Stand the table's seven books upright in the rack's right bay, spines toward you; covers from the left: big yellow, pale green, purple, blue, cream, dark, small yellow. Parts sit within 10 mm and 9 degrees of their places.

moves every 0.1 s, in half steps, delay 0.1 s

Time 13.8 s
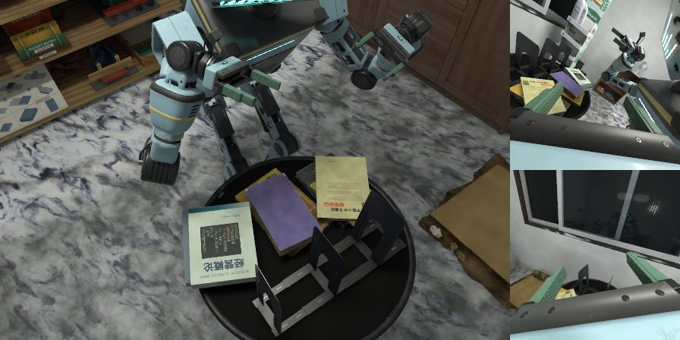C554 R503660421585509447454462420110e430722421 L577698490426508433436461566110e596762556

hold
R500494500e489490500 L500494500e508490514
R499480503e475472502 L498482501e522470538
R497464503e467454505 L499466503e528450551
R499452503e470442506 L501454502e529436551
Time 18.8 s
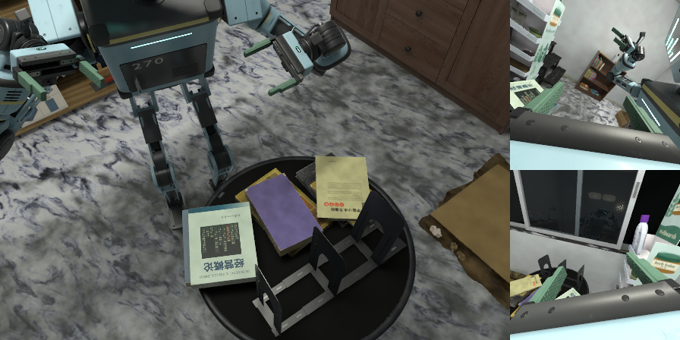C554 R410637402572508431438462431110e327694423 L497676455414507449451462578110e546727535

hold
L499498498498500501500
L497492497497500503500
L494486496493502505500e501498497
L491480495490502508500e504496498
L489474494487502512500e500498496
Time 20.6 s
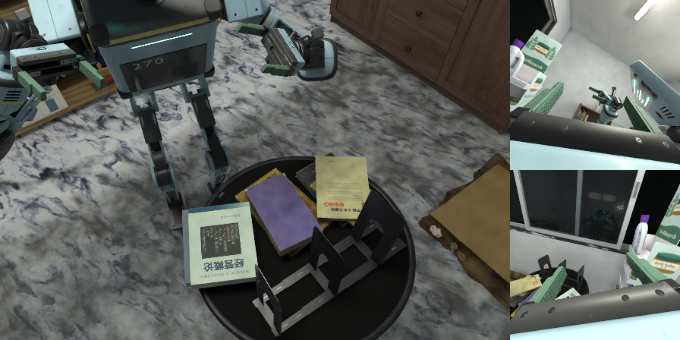C554 R410637402572508431438462431110e327694423 L495645441436444447454472584110e546726526

L530488447502474527500e499496483
L531502440510470524500
L530516436517468521500
L529530434523466519500e501494482
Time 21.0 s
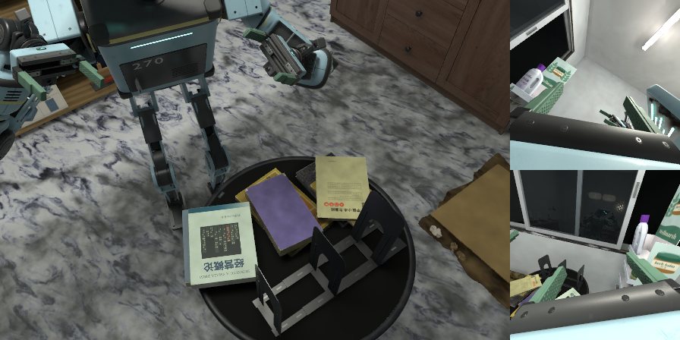C554 R410637402572508431438462431110e327694423 L502644428461437433444459572110e546724522

L527546435527466513500e499496481
L523562434534468508500e499494483
L521572440536468504500e499492483
L517584446540470498500e499492483
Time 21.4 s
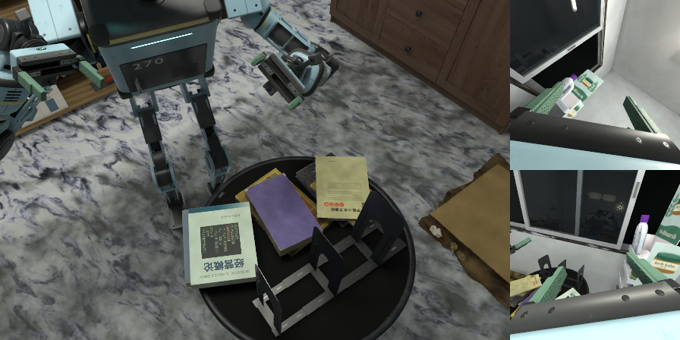C554 R410637402572508431438462431110e327694423 L507655414485451414433441545110e546723518

L511596452545472494500e502490484
L506602463547474489500e502490484
L505604474549478487500e502490484
L500608485551482483500e502490484
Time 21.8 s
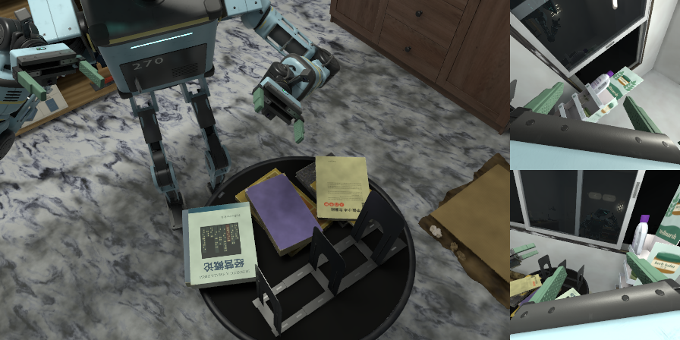C554 R410637402572508431438462431110e327694423 L509676405503483401424436509110e546722515

L500606494551486481500e500490485
L497604503550488479500e500492485
L498600512549492478500e501492487
L498592520547494478500e499492487
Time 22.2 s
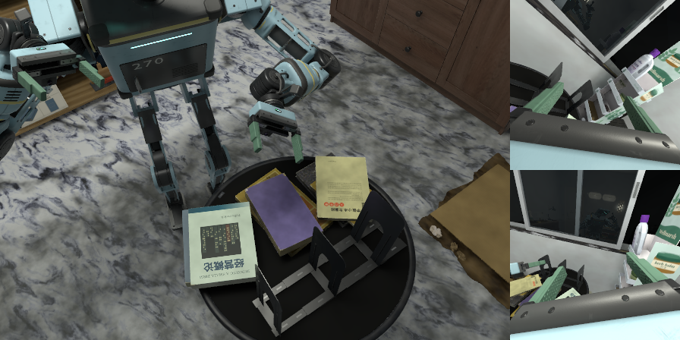C554 R410637402572508431438462431110e327694423 L509700404513520403416451478110e546720512

L500582526545496479500e500492489
L499576529541498479500
L500566530537500480500
L500558532535502481500
